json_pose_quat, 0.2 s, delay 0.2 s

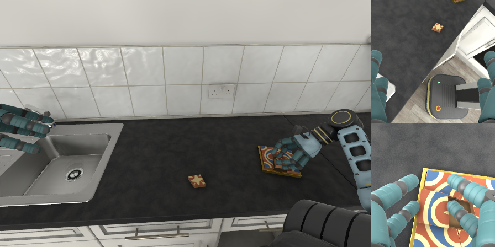R 254 -591 58, 42 48 -77, 76 -65 0, 32, tips 19 -24 131, 19 24 131, -19 25 131, -19 -25 131. L 518 22 310, -21 -75 -63, -94 -3 34, 112, tips 19 66 131, 19 -66 131, -19 -66 131, -19 66 131. Base. Camera 123 -55 521, 65 -49 -58, -60 -80 0
{"right": {"position": [0.254, -0.591, 0.058], "rotation": [0.141, -0.853, -0.395, -0.310], "gripper": 0.032, "thumb": [0.019, -0.024, 0.131], "index": [0.019, 0.024, 0.131], "middle": [-0.019, 0.025, 0.131], "ring": [-0.019, -0.025, 0.131]}, "left": {"position": [0.518, 0.022, 0.310], "rotation": [0.392, 0.696, -0.576, 0.174], "gripper": 0.112, "thumb": [0.019, 0.066, 0.131], "index": [0.019, -0.066, 0.131], "middle": [-0.019, -0.066, 0.131], "ring": [-0.019, 0.066, 0.131]}, "base": [0.000, 0.000, 0.000]}

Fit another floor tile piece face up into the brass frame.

{"right": {"position": [0.254, -0.591, 0.055], "rotation": [0.140, -0.855, -0.391, -0.311], "gripper": 0.036, "thumb": [0.019, -0.026, 0.131], "index": [0.019, 0.026, 0.131], "middle": [-0.019, 0.010, 0.126], "ring": [-0.019, -0.011, 0.126]}, "left": {"rotation": [0.392, 0.696, -0.576, 0.175]}}
